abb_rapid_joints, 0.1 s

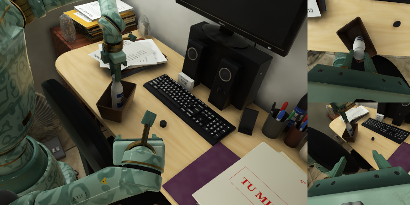R joints 72 32 -39 71 -112 118 -105, 567 -155 247, -15 80 -58, 98 18 -1, 80. L joints 110 47 -100 119 -118 101 -104, 435 190 178, 1 1 -100, 59 -81 0, 31. Torso joints 281. Camera 620 -566 769, -3 73 -68, 99 10 6
T_ROB_R: MoveAbsJ [72.5,32.4,-38.6,70.8,-112.0,117.8,-105.2], vmax, fine, tool0;
T_ROB_R: g_MoveTo 80.1;
T_ROB_L: MoveAbsJ [109.6,47.1,-100.3,119.2,-118.0,101.4,-104.0], vmax, fine, tool0;
T_ROB_L: g_MoveTo 30.7;
Set_torso [280.7];

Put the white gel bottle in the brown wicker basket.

T_ROB_R: MoveAbsJ [72.5,32.4,-38.6,70.7,-112.0,117.9,-105.2], vmax, fine, tool0;
T_ROB_L: MoveAbsJ [109.5,47.2,-100.3,119.2,-118.0,101.4,-104.1], vmax, fine, tool0;
T_ROB_L: g_MoveTo 55.7;
